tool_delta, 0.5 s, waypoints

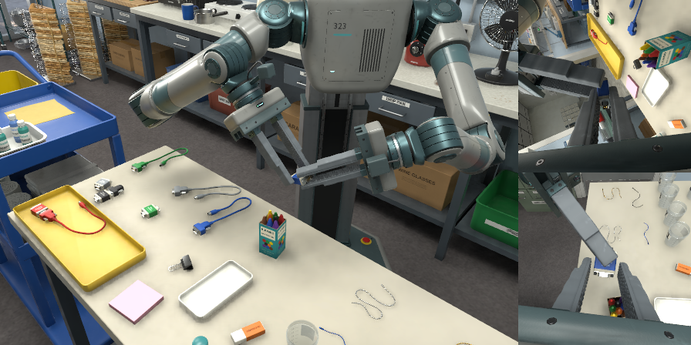R 73 462 717, 54 74 -40, -72 16 -68, 41. L 89 464 701, -94 34 3, 34 93 -14, 15. Camera 680, 0 54 84, 100 0 0

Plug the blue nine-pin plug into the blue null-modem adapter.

R467505487499498503500 L500500500500500500485
